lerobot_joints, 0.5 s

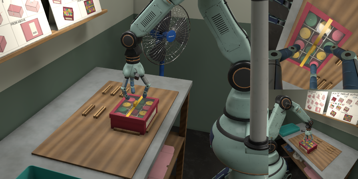R joints 1 19 112 2 45 -3, 416 0 145, -7 3 -100, 100 0 -7, 64, tips 0 -44 147, 33 20 147, -33 19 147. Torso joints 270. Base. Camera -11 1183 776, 31 -85 -44, -94 -34 0
{"j1.pos": 0.9, "j2.pos": 18.8, "j3.pos": 111.9, "j4.pos": 2.4, "j5.pos": 45.0, "j6.pos": -2.8, "grip.pos": 45, "thumb_x.pos": 0.0, "thumb_y.pos": -44.3, "thumb_z.pos": 146.7, "index_x.pos": 32.6, "index_y.pos": 19.6, "index_z.pos": 146.7, "middle_x.pos": -32.5, "middle_y.pos": 19.5, "middle_z.pos": 146.7, "t1.pos": 269.5, "forward.pos": 0.0, "left.pos": 0.0, "turn_left.pos": 0.0}

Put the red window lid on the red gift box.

{"j1.pos": 1.1, "j2.pos": 10.8, "j3.pos": 111.3, "j4.pos": 2.3, "j5.pos": 53.9, "j6.pos": -2.6, "grip.pos": 63, "thumb_x.pos": 0.0, "thumb_y.pos": -52.5, "thumb_z.pos": 146.5, "index_x.pos": 45.3, "index_y.pos": 26.9, "index_z.pos": 146.7, "middle_x.pos": -45.8, "middle_y.pos": 26.9, "middle_z.pos": 146.3, "t1.pos": 269.5, "forward.pos": 0.0, "left.pos": 0.0, "turn_left.pos": 0.0}
